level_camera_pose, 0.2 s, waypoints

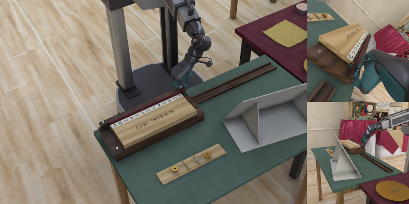R 44 1248 1319, -2 100 0, -87 -2 -49, 0, tips 19 35 104, 19 60 104, 6 32 73, -8 29 67, -17 31 59. Base. Camera 1334, -5 71 70, 100 7 0
R511812580498600500413498451000t500500500i500500500m500500500r500500500l500500500 B500500500

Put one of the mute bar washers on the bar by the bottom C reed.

R511813580t500503498i501496498r500500498l501500501
